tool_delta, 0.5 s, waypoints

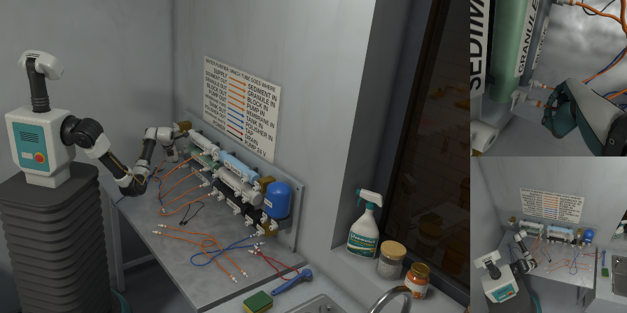R -283 997 2038, -11 43 90, 26 88 -39, 0, tips 18 37 106, 19 53 108, 7 45 62, -10 43 56, -22 42 51. Base. Camera 1970, 2 44 90, 100 -5 0

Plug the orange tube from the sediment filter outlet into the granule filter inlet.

R503499500500500500500t501511494i503489493m500499500r500500500l500500500 B500500500
